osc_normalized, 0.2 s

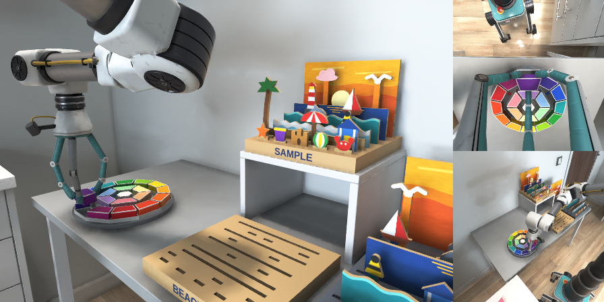R 429 57 66, 0 1 -100, 70 72 1, 38, tips 0 -24 199, 21 11 199, -25 14 200. Base. Camera -33 -597 346, 85 48 -24, 49 -87 -2

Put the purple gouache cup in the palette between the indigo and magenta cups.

[-0.002, 0.004, -0.064, 0.002, 0.002, -0.015, 0.73, 0.000, 0.000, 0.000, 0.000, 0.000, 0.000, 0.000, 0.000, 0.000, 0.000, 0.000, 0.000]
